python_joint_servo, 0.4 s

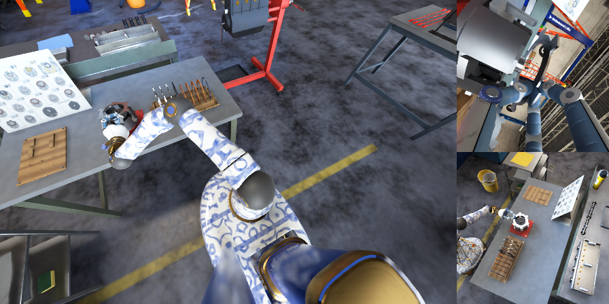R joints -13 74 54 88 23 -89 -55, 662 378 140, 100 -1 -3, 3 -2 100, 0, tips 0 -8 145, 5 5 145, -5 4 145. Torso joints 533. Base. Camera -2 122 688, 42 -21 -88, -45 -89 0
arm.servo_j([-0.232, 1.289, 0.943, 1.531, 0.394, -1.553, -0.961])
arm.gripper.move(0.000)
arm.move_thumb(0.000, -0.008, 0.145)
arm.move_index(0.005, 0.005, 0.145)
arm.move_middle(-0.005, 0.004, 0.145)
torso.move(0.533)
base.move(0.000, 0.000, 0.000)

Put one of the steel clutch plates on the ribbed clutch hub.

arm.servo_j([-0.254, 1.338, 0.910, 1.499, 0.370, -1.559, -0.926])
arm.gripper.move(0.053)
arm.move_thumb(0.000, 0.027, 0.117)
arm.move_index(-0.033, -0.019, 0.099)
arm.move_middle(0.033, -0.020, 0.099)
